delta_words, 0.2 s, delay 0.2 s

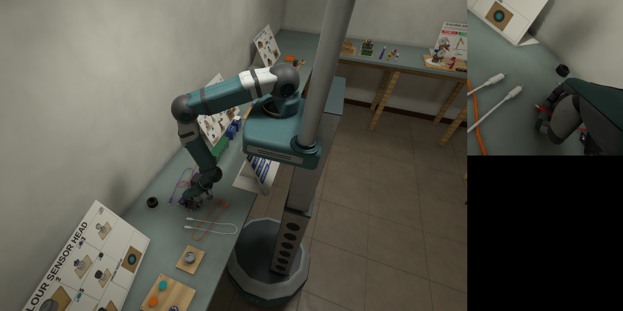R -206 1047 715, -1 99 -16, -100 0 8, 0, tips 18 36 106, 19 55 108, 7 44 66. Base. Camera 1043, 0 70 72, 100 0 0

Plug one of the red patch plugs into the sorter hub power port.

R left 1 up 42 away 5 cw 1 open 1t502520487i504480485m500501497
